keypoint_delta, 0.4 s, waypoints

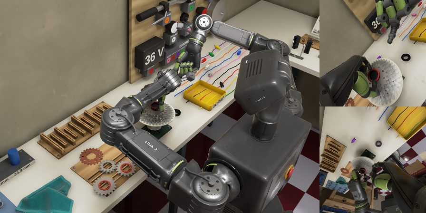R 103 821 1217, -61 21 -77, 23 97 8, 0, tips 33 78 95, 28 110 122, 5 41 64, -10 37 59, -22 37 54. L 33 931 1144, 0 100 1, 51 1 -86, 23, tips 16 -21 107, 17 -72 108, 6 -45 65, -10 -42 57, -22 -41 52. Base. Camera 1067, 3 63 77, 100 -5 0

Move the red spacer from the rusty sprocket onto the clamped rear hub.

R500500500t500500500i500500500m500499500r500500501l500500500 L498501501493500514509501488t500496499i501505499m500500500r500500500l500500500 B500500500
